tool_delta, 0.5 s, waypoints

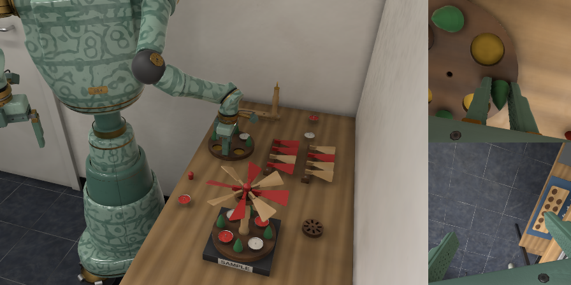R -473 532 726, 0 100 0, 97 0 22, 110. L 43 797 1062, -2 100 -1, -30 -1 -96, 22. Base. Camera 1631, 0 59 81, 100 0 0

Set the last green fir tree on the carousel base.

R500501500 L499500514500500500490 B500500500
